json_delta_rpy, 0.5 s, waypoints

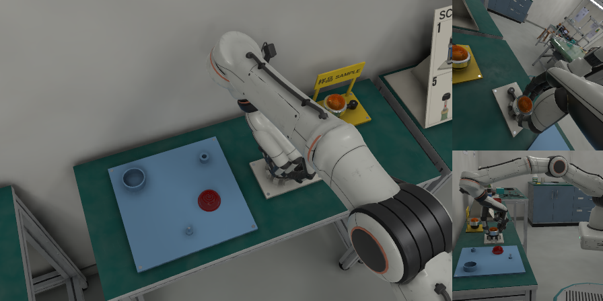R 639 224 53, 0 0 -100, -59 -80 0, 50, tips 22 30 176, 34 103 178, 9 100 177, -15 61 79, -31 60 72. Camera 147 393 880, 53 -4 -84, -2 -100 4

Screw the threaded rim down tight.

{"arm": {"position": {"x": 0.2, "y": -1.3, "z": -0.9}, "rotation": {"roll": 0.2, "pitch": 0.2, "yaw": 14.4}, "grip": 0.41, "thumb": {"thumb_x": -0.5, "thumb_y": -3.3, "thumb_z": 0.3}, "index": {"index_x": 0.2, "index_y": 3.0, "index_z": 0.2}, "middle": {"middle_x": 0.0, "middle_y": 2.9, "middle_z": 0.3}, "ring": {"ring_x": -0.3, "ring_y": 0.5, "ring_z": -0.4}, "little": {"little_x": 1.0, "little_y": -0.7, "little_z": 0.2}}}
